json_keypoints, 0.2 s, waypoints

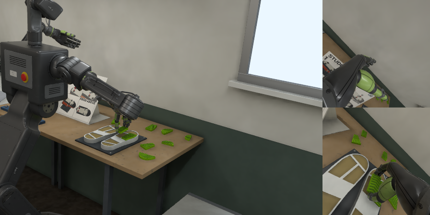R 371 -250 871, 2 0 -100, 100 9 2, 61, tips 15 9 125, 23 83 125, 6 85 126, -10 43 56, -22 41 51. L 517 269 1263, 43 -89 -16, -78 -45 43, 96, tips 15 12 123, 21 -106 124, 4 -106 125, -13 -107 122, -28 -104 102. Base. Camera -969 -1342 1545, 80 51 -30, 56 -82 9
{"right": {"points": [368.4, -249.3, 991.3, 330.4, -253.4, 870.5, 410.9, -245.9, 872.0], "thumb": [14.6, 8.5, 124.6], "index": [23.1, 83.3, 125.4], "middle": [6.1, 85.5, 125.5], "ring": [-10.4, 43.1, 55.8], "little": [-21.8, 41.4, 51.1]}, "left": {"points": [465.7, 376.3, 1281.9, 471.3, 243.3, 1287.9, 562.3, 295.5, 1238.3], "thumb": [15.0, 12.0, 123.1], "index": [21.1, -105.6, 124.2], "middle": [4.0, -106.2, 125.3], "ring": [-12.6, -106.9, 121.5], "little": [-28.1, -104.4, 102.2]}, "base": [0.0, 0.0, 0.000]}

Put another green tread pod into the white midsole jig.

{"right": {"points": [365.3, -245.7, 976.3, 334.8, -248.7, 855.6, 400.8, -242.4, 857.0], "thumb": [14.1, 26.6, 123.5], "index": [23.5, 76.5, 124.4], "middle": [5.6, 73.6, 123.1], "ring": [-10.1, 42.6, 55.8], "little": [-21.2, 40.9, 51.6]}, "left": {"points": [465.4, 377.0, 1281.8, 471.0, 244.0, 1287.8, 562.1, 296.1, 1238.3]}, "base": [0.7, 0.1, 0.000]}
